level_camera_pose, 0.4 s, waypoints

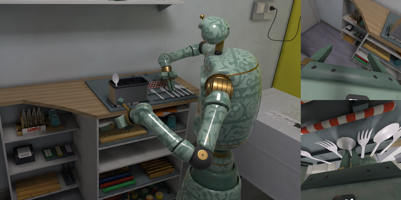R 191 751 1799, 28 80 -53, 88 0 47, 8. L -123 689 1207, -64 57 52, 62 -1 78, 110. Base. Camera 782, 3 42 91, 100 -7 0
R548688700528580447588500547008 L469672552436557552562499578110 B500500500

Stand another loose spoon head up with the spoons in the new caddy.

R548685700527582449588500547006
